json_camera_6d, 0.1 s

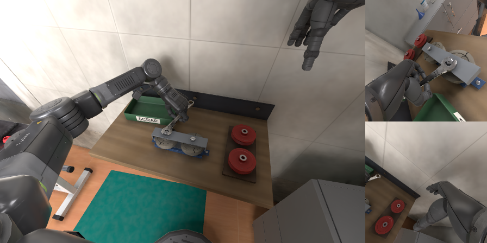R 251 -150 338, 2 68 73, 24 -71 66, 96, tips 15 -12 123, 21 106 124, 4 106 125, -13 107 122, -28 104 102. L -16 -7 660, 11 64 76, -83 -36 42, 5, tips 18 -33 106, 18 -60 108, 7 -45 63, -10 -43 56, -22 -42 51. Base. Head 14 46. Camera 1414, -2 -68 -73
{"right": {"position": [0.251, -0.150, 0.338], "rotation": [-0.970, -0.165, 0.179, 0.242, -0.715, 0.656], "gripper": 0.096, "thumb": [0.015, -0.012, 0.123], "index": [0.021, 0.106, 0.124], "middle": [0.004, 0.106, 0.125], "ring": [-0.013, 0.107, 0.122], "little": [-0.028, 0.104, 0.102]}, "left": {"position": [-0.016, -0.007, 0.660], "rotation": [-0.541, 0.679, -0.497, -0.834, -0.356, 0.422], "gripper": 0.005, "thumb": [0.018, -0.033, 0.106], "index": [0.018, -0.060, 0.108], "middle": [0.007, -0.045, 0.063], "ring": [-0.010, -0.043, 0.056], "little": [-0.022, -0.042, 0.051]}, "base": [0.000, 0.000, 0.000], "head": [0.245, 0.802]}

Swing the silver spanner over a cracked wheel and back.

{"right": {"position": [0.251, -0.150, 0.338], "rotation": [-0.970, -0.164, 0.180, 0.242, -0.715, 0.656], "gripper": 0.096, "thumb": [0.015, -0.012, 0.123], "index": [0.021, 0.106, 0.124], "middle": [0.004, 0.106, 0.125], "ring": [-0.013, 0.107, 0.122], "little": [-0.028, 0.104, 0.102]}, "left": {"position": [-0.017, -0.005, 0.658], "rotation": [-0.541, 0.679, -0.497, -0.834, -0.355, 0.422], "gripper": 0.000, "thumb": [0.017, -0.036, 0.103], "index": [0.019, -0.054, 0.105], "middle": [0.007, -0.045, 0.063], "ring": [-0.010, -0.043, 0.056], "little": [-0.021, -0.041, 0.051]}, "base": [0.000, 0.000, 0.000], "head": [0.244, 0.801]}
